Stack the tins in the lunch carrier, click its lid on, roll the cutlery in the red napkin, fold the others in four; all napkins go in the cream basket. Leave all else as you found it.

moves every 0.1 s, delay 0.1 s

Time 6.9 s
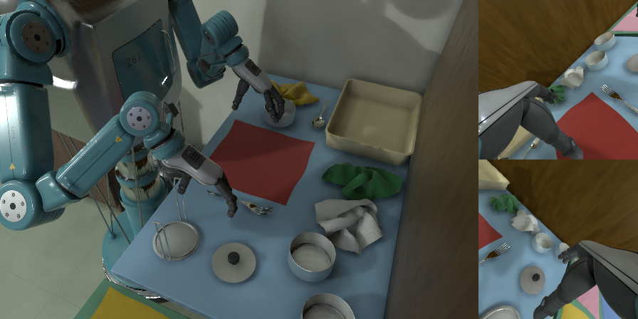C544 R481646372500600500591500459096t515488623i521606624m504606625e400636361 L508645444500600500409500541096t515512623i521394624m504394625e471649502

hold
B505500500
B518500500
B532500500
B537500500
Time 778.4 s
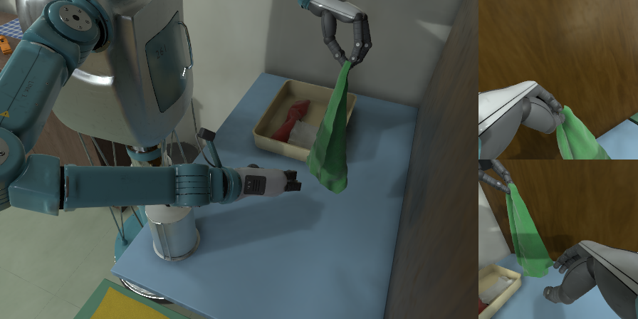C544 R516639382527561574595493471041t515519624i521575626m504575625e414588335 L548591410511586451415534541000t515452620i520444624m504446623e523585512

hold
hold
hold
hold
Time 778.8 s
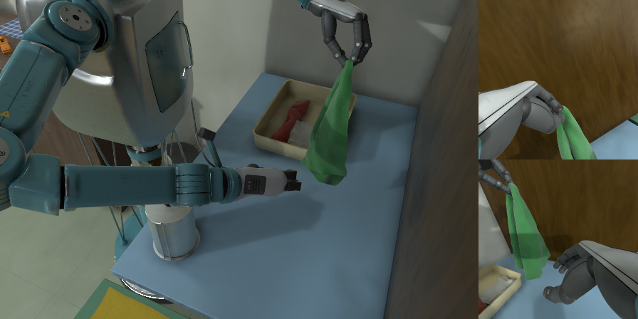C544 R516639382527561574595493471041t515519624i521575626m504575625e414588335 L548591410511586450415535540000t515452620i520444624m504446623e523586512

hold
hold
hold
hold
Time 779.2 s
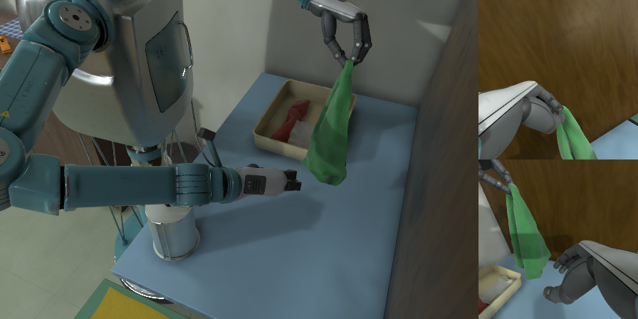C544 R516639382527561574595493471041t515519624i521575626m504575625e414588335 L548591410511586450415535540000t515452620i520444624m504446623e523586512

hold
hold
hold
hold
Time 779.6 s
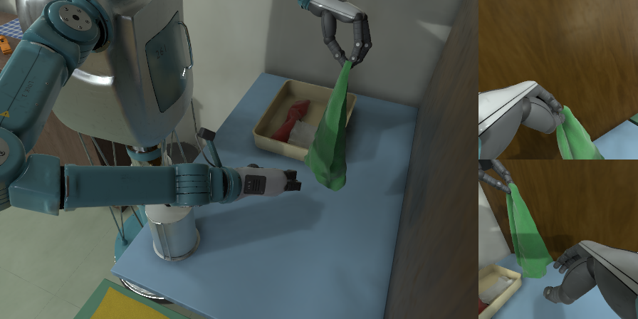C544 R516639382527561574595493471041t515519624i521575626m504575625e414588335 L548591410511586450415535540000t515452620i520444624m504446623e523586512

hold
hold
hold
hold
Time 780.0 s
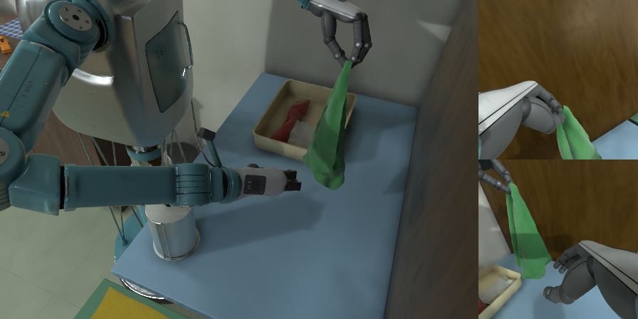C544 R516639382527561574595493471041t515519624i521575626m504575625e414588335 L548591410511586450415535540000t515452620i520444624m504446623e523586512

hold
hold
hold
hold
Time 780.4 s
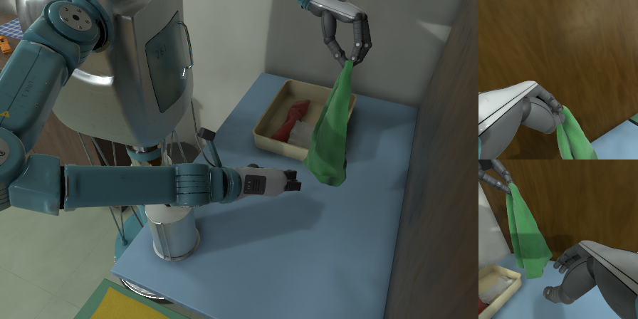C544 R516639382527561574595493471041t515519624i521575626m504575625e414588335 L548591410511586450415535540000t515452620i520444624m504446623e523586512

hold
hold
hold
hold
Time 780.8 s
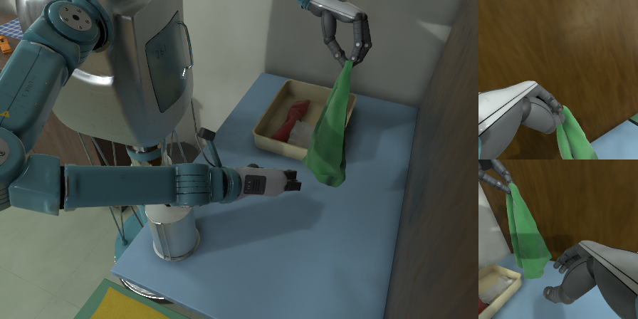C544 R516639382527561574595493471041t515519624i521575626m504575625e414588335 L548591410511586450415535540000t515452620i520444624m504446623e523586512

hold
hold
hold
hold
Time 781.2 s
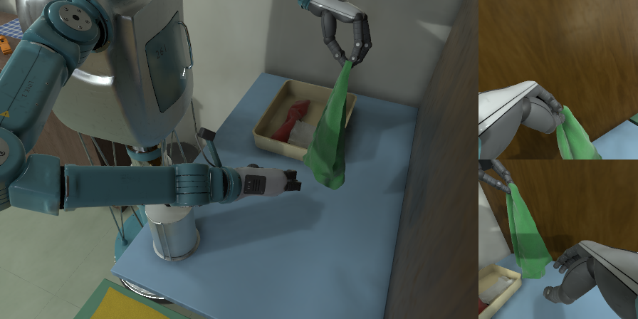C544 R516639382527561574595493471041t515519624i521575626m504575625e414588335 L548591410511586450415535540000t515452620i520444624m504446623e523586512

hold
hold
hold
hold
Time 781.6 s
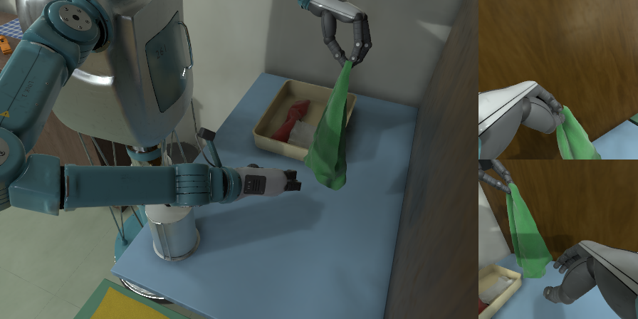C544 R516639382527561574595493471041t515519624i521575626m504575625e414588335 L548591410511586450415535540000t515452620i520444624m504446623e523586512

hold
hold
hold
hold
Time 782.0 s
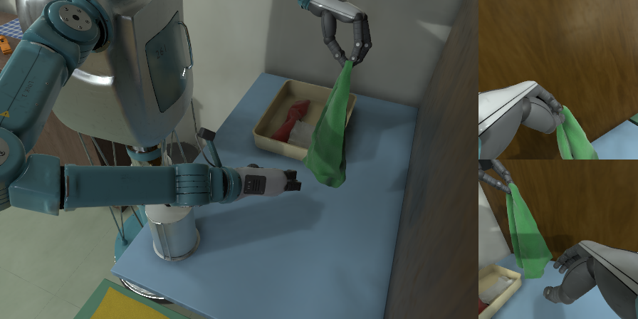C544 R516639382527561574595493471041t515519624i521575626m504575625e414588335 L548591410511586450415535540000t515452620i520444624m504446623e523586512

hold
hold
hold
R500500500501500500500 L500499500500501499500
R501500499501499500500 L500499500500503499500
